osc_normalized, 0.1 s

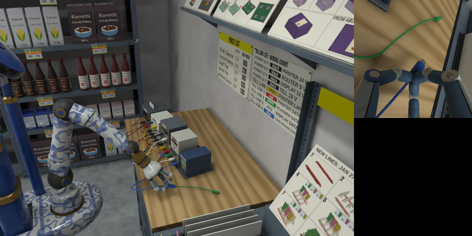R 504 -240 907, 53 -40 -75, -23 -92 33, 1, tips 0 -9 132, 5 3 130, -8 6 133. Base. Camera 115 -1173 1790, 38 80 -46, 90 -43 -2

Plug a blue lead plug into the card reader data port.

[0.008, 0.068, 0.014, -0.002, -0.004, 0.111, 1.00, 0.000, 0.006, -0.006, 0.000, 0.000, 0.000, 0.000, 0.000, 0.000, 0.000, 0.000, 0.000]
